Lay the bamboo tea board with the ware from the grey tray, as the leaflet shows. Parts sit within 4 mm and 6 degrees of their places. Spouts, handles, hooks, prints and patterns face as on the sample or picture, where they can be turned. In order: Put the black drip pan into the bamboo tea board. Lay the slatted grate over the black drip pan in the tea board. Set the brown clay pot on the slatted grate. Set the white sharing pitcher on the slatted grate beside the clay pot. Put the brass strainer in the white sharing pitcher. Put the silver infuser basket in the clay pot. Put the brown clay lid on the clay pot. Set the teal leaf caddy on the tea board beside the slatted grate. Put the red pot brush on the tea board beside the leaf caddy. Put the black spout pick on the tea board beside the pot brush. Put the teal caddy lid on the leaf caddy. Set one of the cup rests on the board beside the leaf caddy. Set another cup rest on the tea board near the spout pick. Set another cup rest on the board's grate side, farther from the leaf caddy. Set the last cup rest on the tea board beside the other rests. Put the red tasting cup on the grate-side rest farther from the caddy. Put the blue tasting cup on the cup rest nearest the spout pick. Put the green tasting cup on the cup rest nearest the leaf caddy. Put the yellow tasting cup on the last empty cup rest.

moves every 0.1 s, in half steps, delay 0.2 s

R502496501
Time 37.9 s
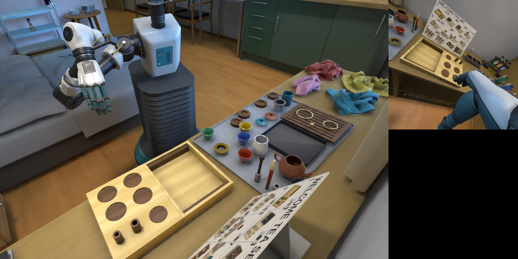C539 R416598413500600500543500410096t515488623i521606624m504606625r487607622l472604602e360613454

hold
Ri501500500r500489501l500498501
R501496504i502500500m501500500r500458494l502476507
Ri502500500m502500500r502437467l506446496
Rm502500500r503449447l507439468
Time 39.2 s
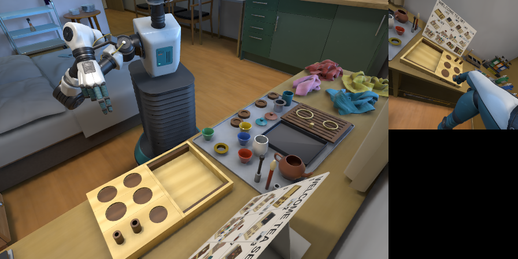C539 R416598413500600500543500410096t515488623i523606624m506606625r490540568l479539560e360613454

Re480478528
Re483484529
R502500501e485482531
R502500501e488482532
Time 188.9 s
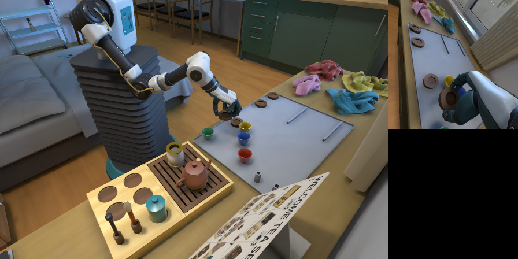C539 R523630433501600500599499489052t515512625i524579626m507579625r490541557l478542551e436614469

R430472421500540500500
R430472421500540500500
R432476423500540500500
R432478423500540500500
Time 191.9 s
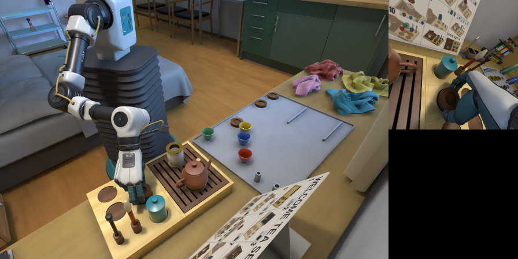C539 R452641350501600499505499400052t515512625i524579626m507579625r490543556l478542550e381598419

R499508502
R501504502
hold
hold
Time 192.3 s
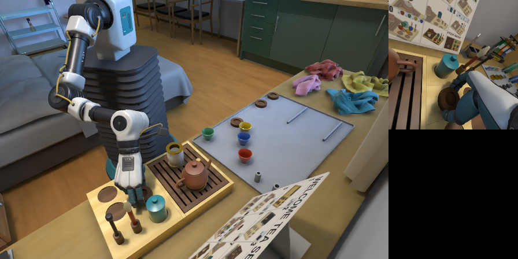C539 R452643349503600500504499400052t515512625i524579626m507579625r490543556l478542550e381598420

Rt501507500i500497500m500497500
Rt500502500i500499500m500499500
Rt500499500i500501500m500501500
Rt500497500i500503500m500503500
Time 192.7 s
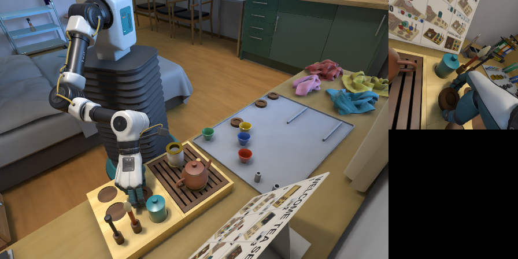C539 R452643349503600500504500400052t515512625i524579626m507579625r490543556l478542550e381599420

Rt500495500i500504500m500504500
hold
hold
Rt500497500m500502500
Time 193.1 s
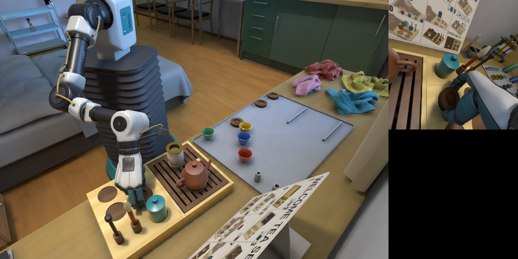C539 R452643349503600500504500400056t515511625i524582626m507581625r490543556l478542550e381599420

Rt500497500m500502500
Rm500503500
R499496502t500497500
R499480504
R500460506500498500500
R510432516500490500500t500502500i500502500r500499502l500499501
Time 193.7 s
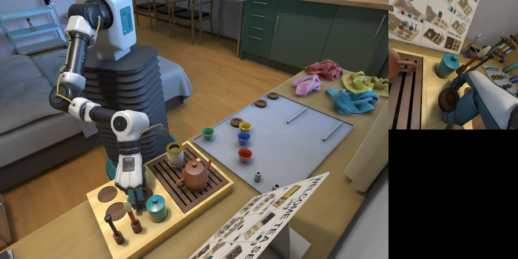C539 R452643349503600500504500400062t515506625i524583626m507583625r490543556l478542550e381599420

R522416529500482500500t500503500r500498506l501498505
R537420546500472500500r500499504l500498504
R549436560500464500500t500502500r501497504l501498506
R554454564500460500500r501498504
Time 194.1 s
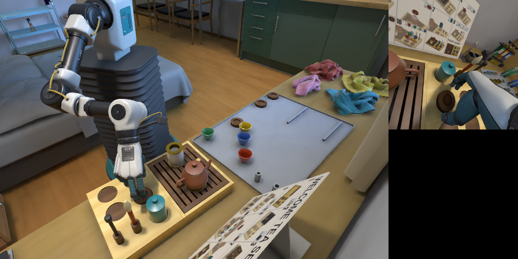C539 R454632352503600500510499401063t515507625i524585626m507585625r490542558l478541552e378592416

R556466564500460500500l501500504
R554478564501460502500r500500502l500500502
R554482564500460500500r499500502
R554486564500460500500l500500501
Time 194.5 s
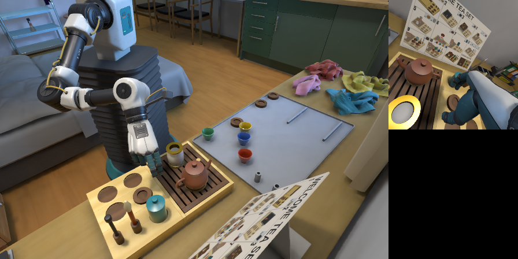C539 R464623364502600500536499407062t515508625i524585626m507585625r491539563l479539558e379591415

R554490564500460500500r500501501
R555494566500458500500r500501501
R554496564500460500500
R554498564500460500500
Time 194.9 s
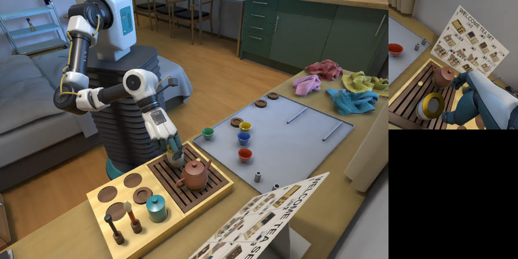C539 R475620376502600501560500420062t515508625i524585626m507585625r490539565l478539560e387599420

R554498564500460500500
R552502565500460500500
R552504565500460500500
R554506564500460500500
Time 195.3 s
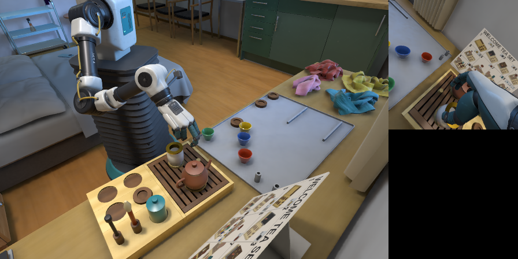C539 R487621389501600501580500440062t515508625i524585626m507585625r490540566l478539560e398607427

R554506564500460500500
R554508564500460500500
R554510564500460500500
R554512564499460498500
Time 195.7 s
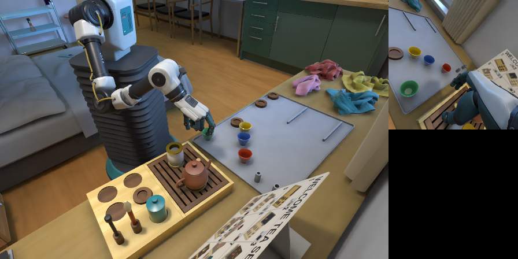C539 R498622402500600501594500465062t515508625i524585626m507585625r490540566l478539560e410612437

R552512565499460498500
R552514565500460500500
R552514565500460500500
R555518566500460500500
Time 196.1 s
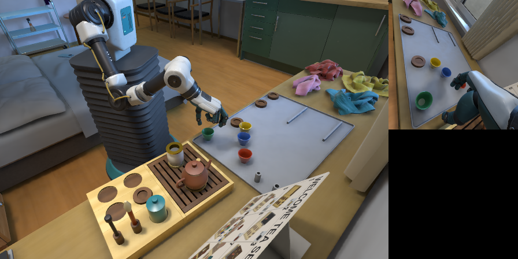C539 R509625414500600501600500493062t515508625i524585626m507585625r490540566l478539560e422613446

R554518564499460498500
R552520565498462499500
R552524565498462499500
R554528564500460500500
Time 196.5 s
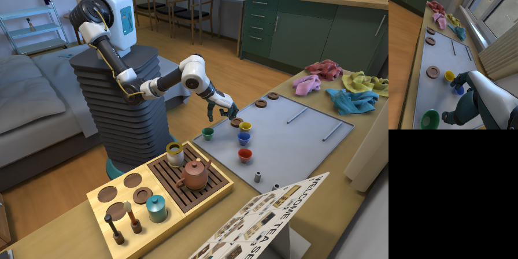C539 R520630427500600501598500521062t515508625i524585626m507585625r490540566l478539560e433612454

R554532564500460500500
R552536563499462498500
R547542560499464498500
R535542545499472498500
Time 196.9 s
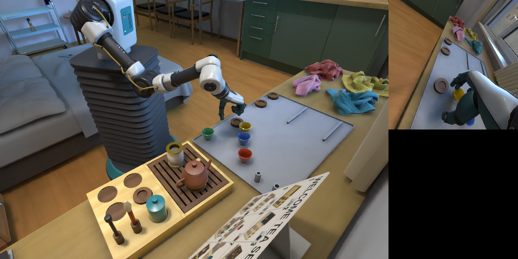C539 R531636440499600501588500547062t515508625i524585626m507585625r490540566l478539560e444606462

R522538527499482498500
R507522513
R501506504
hold
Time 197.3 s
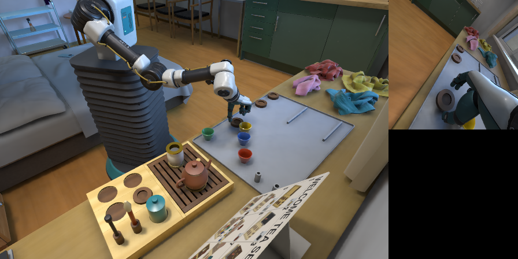C539 R539645449500600500577500564062t515508625i524585626m507585625r490540566l478539560e451600465

R499496502
hold
R501500502
R502508499499500502500
R502514499
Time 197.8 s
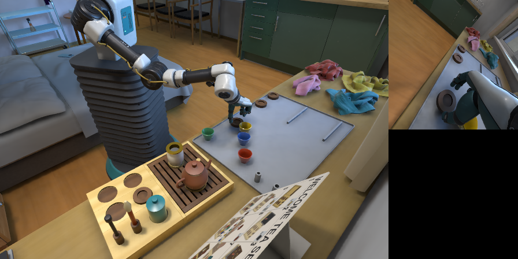C539 R539646449500600500576499564062t515508625i524585626m507585625r490540566l478539560e451600465

R500516500
R499514502
R499510502
R499506502
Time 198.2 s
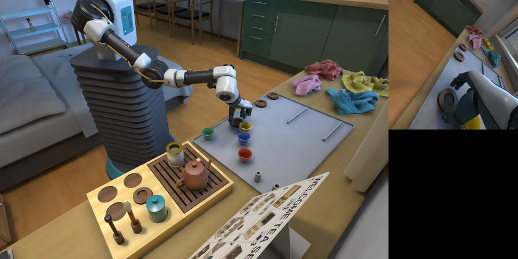C539 R540649449499600500576501564062t515508625i524585626m507585625r490540566l478539560e452599465

R499502502
hold
hold
Rt500503500i500496500m500495500
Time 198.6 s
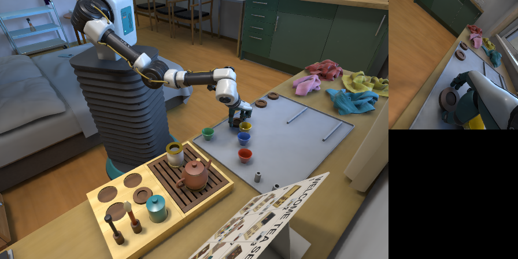C539 R540651449499600500576501564062t515508625i524585626m507585625r490540566l478539560e452599465

hold
Rt500503500i500496500m500495500
Rt500503500i500496500m500495500
Rt500503500i500495500m500495500
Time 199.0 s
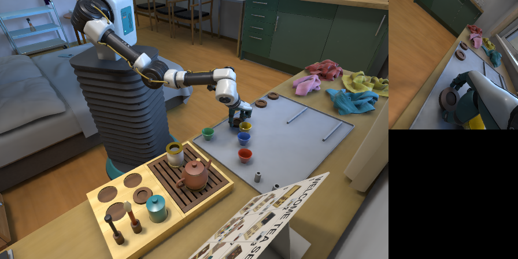C539 R540651449499600500576501564056t515510625i524582626m507581625r490540566l478539560e452599465

Rt500499500i500494500m499500500
Rt500501500i500499500m500499500
Rt500506499i499499499m500498499r500500499l501500499
Rt501511499i499498499m500495499r500500497l501500497
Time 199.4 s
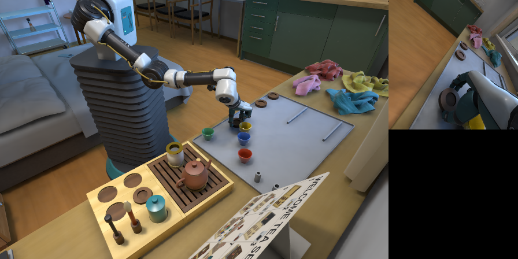C539 R540651449499600500576501564054t515509625i524578626m506579625r490540566l478539560e452599465

Ri499496499m500496499
R498486501i500495499m500495499r500500497l501500497
R498468501m500494499r500500497l501500497
R494444491500504500500i500495500
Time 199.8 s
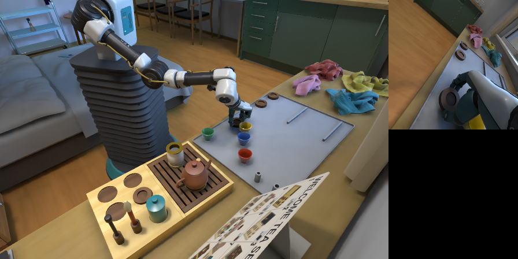C539 R540651449499600500576501564052t515511624i524579625m506579625r490540563l479539557e452599465

R488426476500510500500m500495499r500500497l500500498
R479420452500520500500r500501497l500500498
R470424431500528500500
R464436417500534500500r500501498l500501498
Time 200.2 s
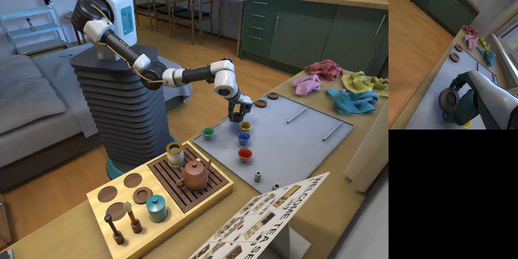C539 R539640445500600500579500561052t515511624i524578625m506578625r490540560l479539554e451600464

R462442409500536500500
R461450405500536500500
R459454401500538500500t500510499r499501499l500501499
R459458399500540500500
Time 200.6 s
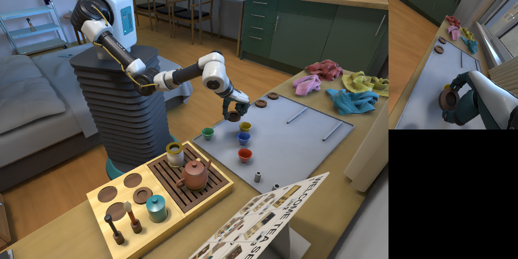C539 R531628428500600500591500540052t515511624i524578625m506578625r490541557l479540552e446602455

R459460401500540500500
R460464403500538500500r500501499l500501499
R462466404500538500500
R465472416500534500500
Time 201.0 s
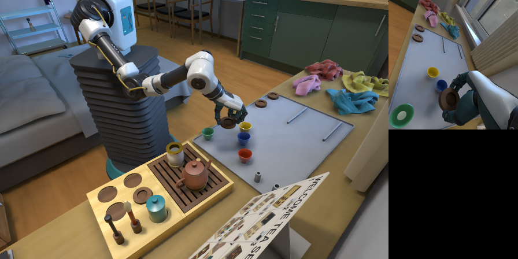C539 R523620407500600501599500514052t515511624i524578625m506578625r490542557l478541551e439601443

R473478435498526501500
R484486463498516501500
R492492486
R498494499
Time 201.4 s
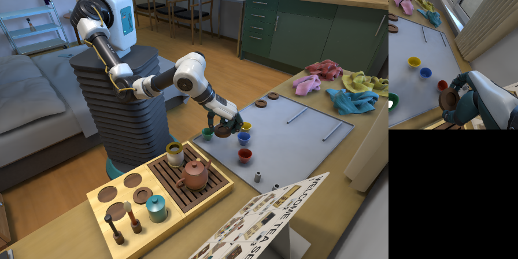C539 R517616391500600501600500492052t515511624i524578625m506578625r490542556l478542551e434598434

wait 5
R499496504
hold
hold
hold
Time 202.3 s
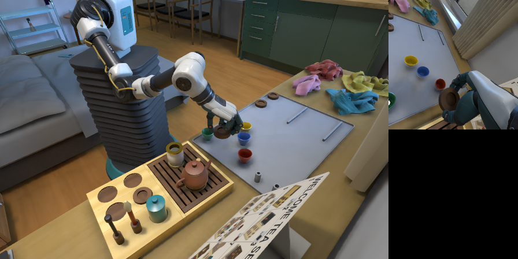C539 R517615390500600500600500491052t515511624i524578625m506578625r490542556l478542551e433597433

B499498496
B497493484
R496496501 B494485468
B491478452
B489473440
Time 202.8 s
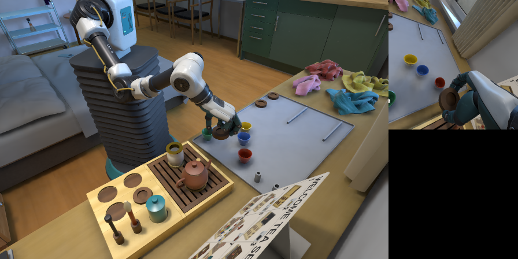C539 R514615388500600500599500489052t515511624i524578625m506578625r490542556l478542551e431597432

B487470433
B486469432
B486470433
B489474441
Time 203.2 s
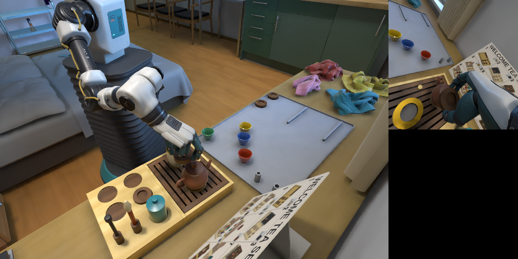C539 R480616360500600500596500473052t515511624i524578625m506578625r490542556l478542551e406597419

B491479452
B494485468
B497493485
hold
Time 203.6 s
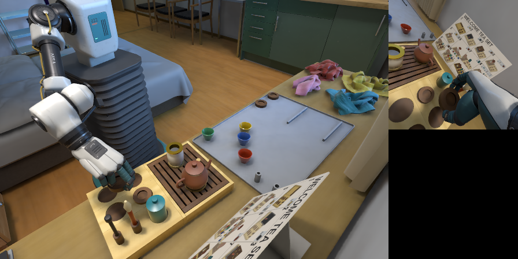C539 R440615339500600500590500456052t515511624i524578625m506578625r490542556l478542551e378597410

hold
hold
hold
hold
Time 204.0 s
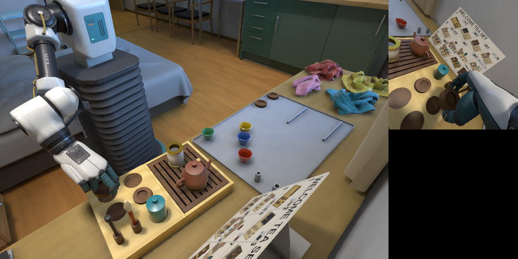C539 R435615337500600500589500454052t515511624i524578625m506578625r490542556l478542551e374597409

hold
hold
hold
R501514502
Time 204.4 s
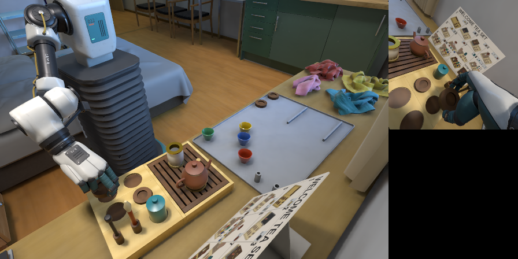C539 R434615337500600500589500454052t515511624i524578625m506578625r490542556l478542551e373597409

R501536502
R501562502
R502576501501500502500
R504582501
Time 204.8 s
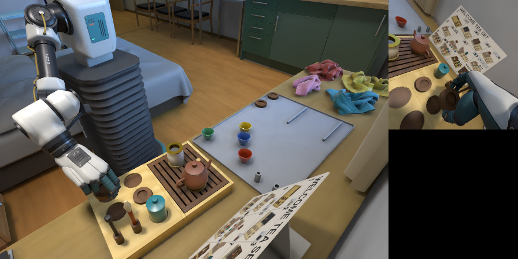C539 R434618337500600500589500454052t515511624i524578625m506578625r490542556l478542551e373598409

R505578503
R501562504
R499540502
R499524502
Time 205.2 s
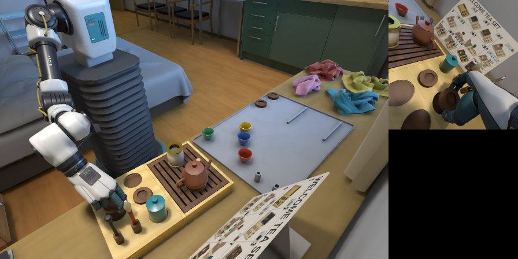C539 R435636337499600501589501454052t515511624i524578625m506578625r490542556l478542551e373602413

R501516504
R501508502
R501504502
hold
